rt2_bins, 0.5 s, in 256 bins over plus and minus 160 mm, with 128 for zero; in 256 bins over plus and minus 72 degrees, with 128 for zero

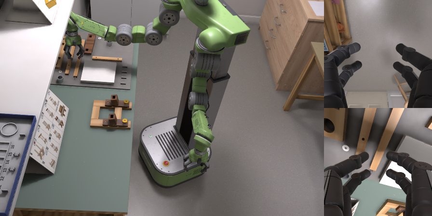R 565 -429 109, 4 10 -99, -100 9 -3, 29, tips 18 -23 146, 18 22 146, -18 22 146, -18 -22 146. L 241 503 44, 0 0 -100, -88 47 0, 59, tips 19 38 146, 18 -38 146, -18 -38 146, -18 38 146. Base. Camera 945 1208 1579, -36 -55 -76, -89 44 10

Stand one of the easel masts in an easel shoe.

0 135 68 100 119 132 94 197 128 128 128 128 128 128 128 128 128 128 128 128 128 128 128 128 128 128 134 128 128 128 128 128 128 128 128 128 128 128 128 128 128 128
